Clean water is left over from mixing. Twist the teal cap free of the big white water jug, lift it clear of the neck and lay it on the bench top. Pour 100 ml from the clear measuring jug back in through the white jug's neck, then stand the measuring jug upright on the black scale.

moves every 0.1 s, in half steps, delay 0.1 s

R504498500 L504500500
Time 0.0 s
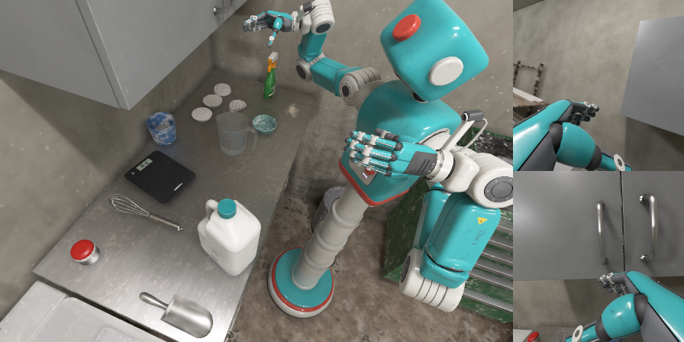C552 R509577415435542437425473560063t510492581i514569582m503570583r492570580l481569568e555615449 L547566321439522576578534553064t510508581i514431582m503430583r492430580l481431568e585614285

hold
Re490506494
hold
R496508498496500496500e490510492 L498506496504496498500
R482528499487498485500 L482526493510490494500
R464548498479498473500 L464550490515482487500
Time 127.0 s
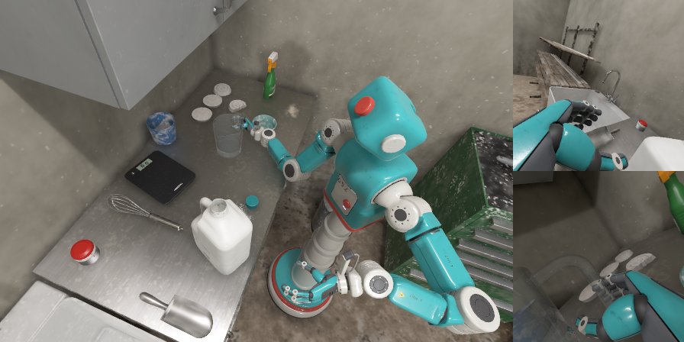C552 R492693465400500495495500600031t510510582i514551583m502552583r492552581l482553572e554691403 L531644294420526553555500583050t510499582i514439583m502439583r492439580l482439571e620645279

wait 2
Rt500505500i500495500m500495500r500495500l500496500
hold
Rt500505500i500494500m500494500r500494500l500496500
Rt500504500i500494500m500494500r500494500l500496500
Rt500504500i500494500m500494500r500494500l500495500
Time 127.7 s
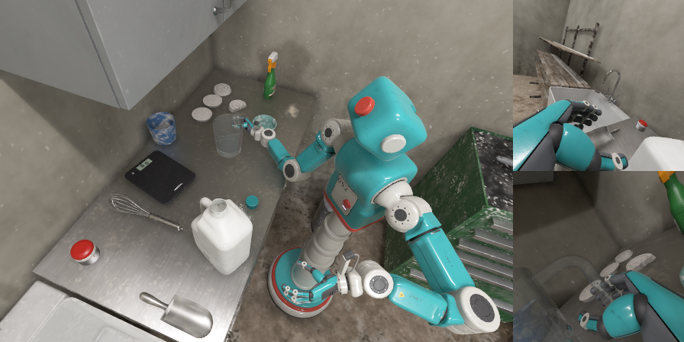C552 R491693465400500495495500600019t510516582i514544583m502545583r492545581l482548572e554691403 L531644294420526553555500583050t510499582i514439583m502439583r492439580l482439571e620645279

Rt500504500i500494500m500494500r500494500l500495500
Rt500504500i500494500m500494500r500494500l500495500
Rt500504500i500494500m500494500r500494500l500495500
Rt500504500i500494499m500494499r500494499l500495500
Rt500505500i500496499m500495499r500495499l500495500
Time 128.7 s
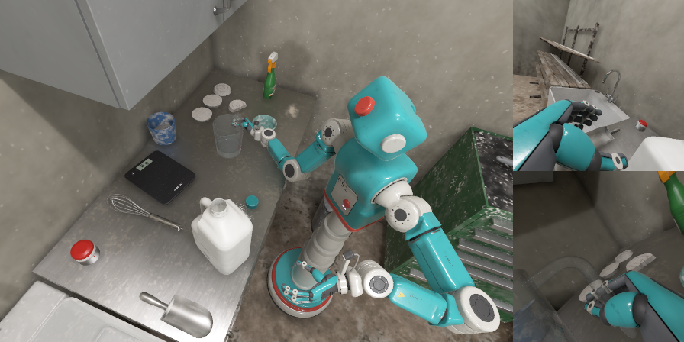C552 R491693465400500495495500600000t510527582i514535583m502532583r492532580l482534573e554691403 L531644294420526553555500583050t510499582i514439583m502439583r492439580l482439571e620645279

Rt505530478i498479488m501490494r500499500l501498499
Rt507534468i496475483m501488492r500496500l501497499
Rt507530472i495477484 E500491
Rt507527476m501488493l500498499 E498468
R502500502t506523481i497482488l500498499 E497438
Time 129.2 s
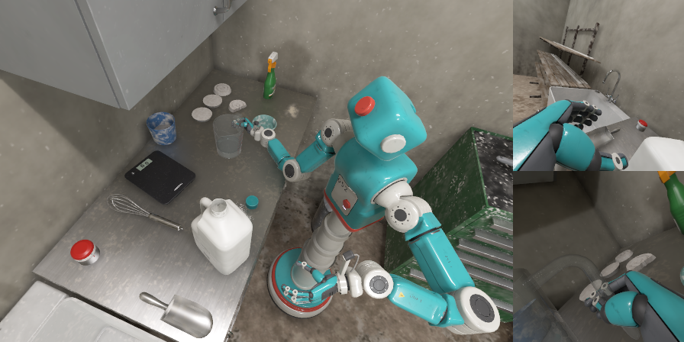C552 R491693464400500495495500600000t510538577i514528580m503529581r492529580l482532572e554691403 L531644294420526553555500583050t510499582i514439583m502439583r492439580l482439571e620645279

E496417
Ri497481486m501495497l500498499 E496414
Rt507522482i497479484 E496434
hold
Rt507522483i498482485m500496496
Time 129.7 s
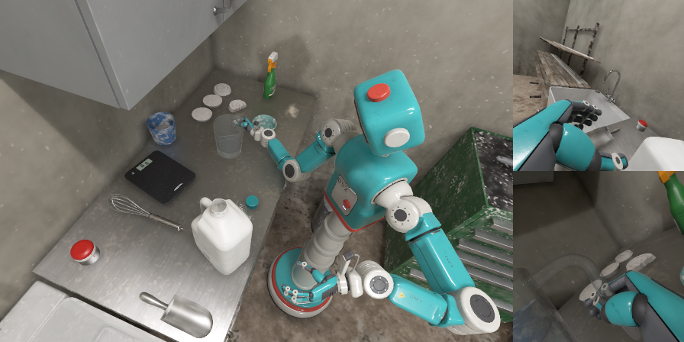C552 R491693464400500495495500600000t509538577i513526580m503524579r492528580l482531571e553691403 L531644294420526553555500583050t510499582i514439583m502439583r492439580l482439571e620645279

Rt507521484l499499500
Rt506521485i499485487
Rt506520486
hold
Rt505519487i500486488l500497499
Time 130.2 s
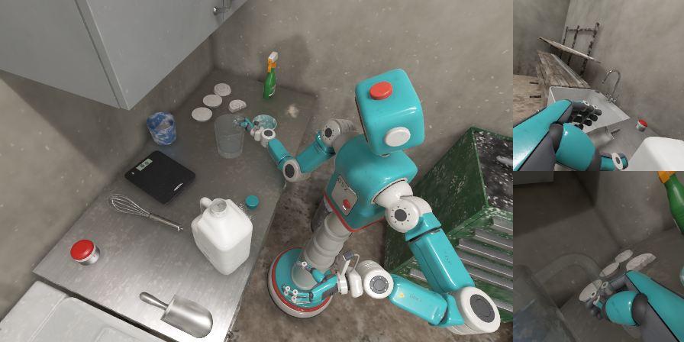C552 R491693464400500495495500600000t509539577i513526578m503524578r492528580l482532571e554691403 L531644294420526553555500583050t510499582i514439583m502439583r492439580l482439571e620645279

R502494502t506519486
R502484502i499486489
R502472502500498500500t507519485i499486490
R502462500t507518486
R500452496
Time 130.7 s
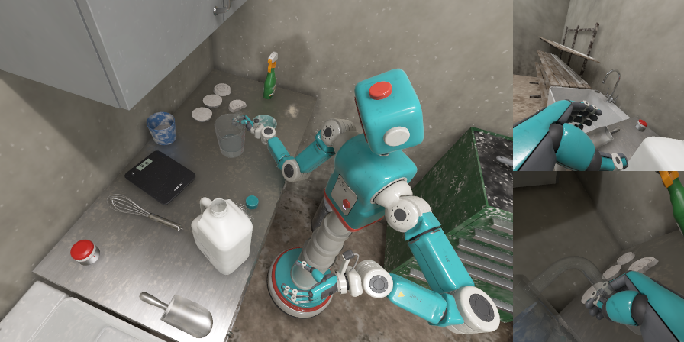C552 R491688465400500494494499600000t509539577i513526578m503524578r492528580l481533572e552690402 L531644294420526553555500583050t510499582i514439583m502439583r492439580l482439571e620645279

R497442490498496500500
R491436483498492502500i498485490
R486432475498490502500e463478481
R480428465498486504500t507519485e462474479
R475426456498482504500i498483488l500495498
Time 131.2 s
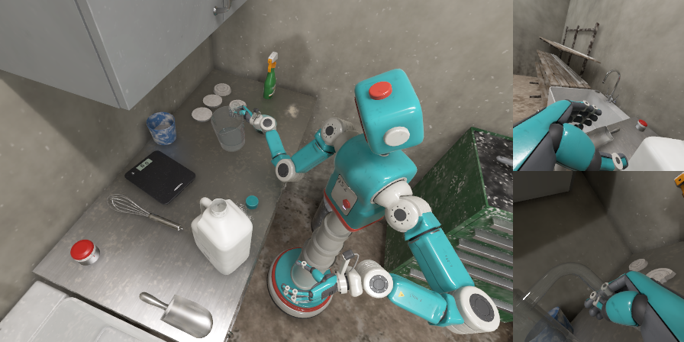C552 R488671458401499487487499599000t509538578i513527580m503524578r492528580l481533572e544686398 L531644294420526553555500583050t510499582i514439583m502439583r492439580l482439571e620645279

R470424448498480504500
R468422446498478504500t508520484i497482487
R468424442498476504500
R466430438498476504500i497481485
R461436434498474506500
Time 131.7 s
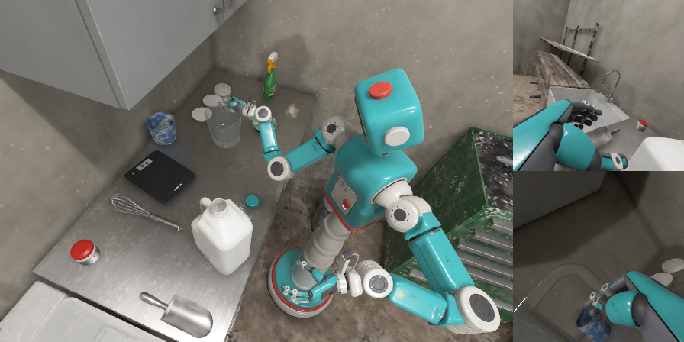C552 R478652443406495467467498594000t509538577i513526580m503524578r492528580l482533571e536678394 L531644294420526553555500583050t510499582i514439583m502439583r492439580l482439571e620645279

R459442431498472506500
R457448429498472504500i498483487
R457452427498470504500
R459454425500470506500
R464452420504474506500i498483486
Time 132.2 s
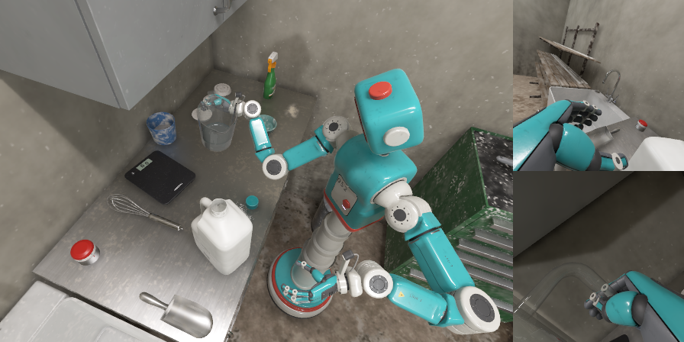C552 R466638422419491443443494582000t509538577i513525580m503524578r492528580l481533571e531671390 L531644294420526553555500583050t510499582i514439583m502439583r492439580l482439571e620645279

R472454420506476506500i498482486e491482491
R481456421508478505500e496498506
R487460425510482505500e499504514
R493462428513486507500t507520485e497502514
R499464434515488507500i498482485l499495498e497500512
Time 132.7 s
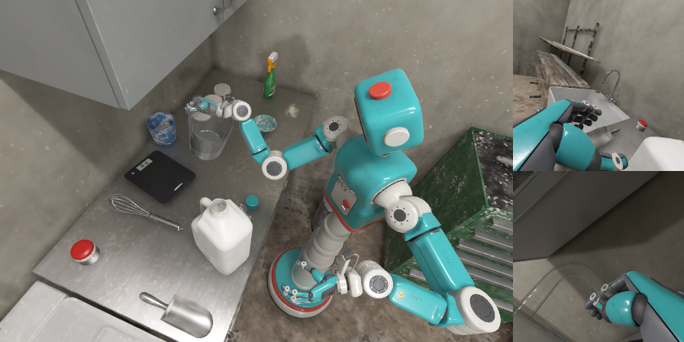C552 R461627400431493428430482569000t509539577i513525579m503524578r492528580l481532571e530670391 L531644294420526553555500583050t510499582i514439583m502439583r492439580l482439571e621645279

R506468437516490505500e497498512
R508472441514492505500e497496512
R508474447512494505500e495494510
R507476455512494503500l498496499e493490509
R507480461512494503500e492488503
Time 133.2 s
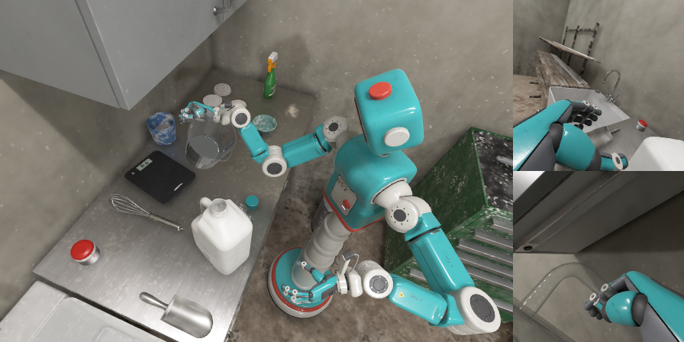C552 R462620384437500423426469560000t509539577i513524579m503524578r492528580l481532571e529669395 L531644294420526553555500583050t510499582i514439583m502439583r492439580l482439571e621645279

R506482466510496503500e494488494
R506482470508496503500
R506484476506496502500
R507488481504498502500i498483485
R505492490502498500500l499495498e496494502
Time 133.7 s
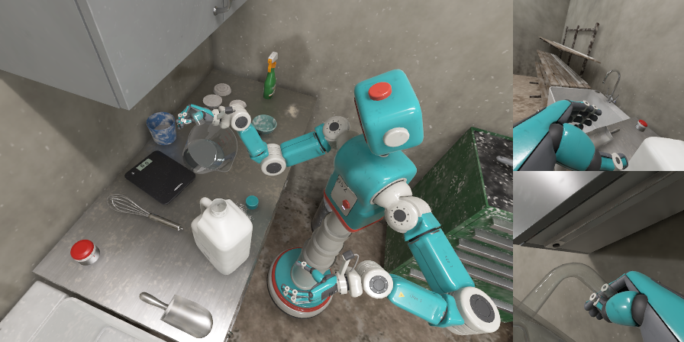C552 R463616376439505421426462555000t509539577i513524578m503524578r492528580l481533571e528666393 L531644294420526553555500583050t510499582i514439583m502439583r492439580l482439571e621645279

R502496498
R502498502
hold
Rl498496499
Ri498483485
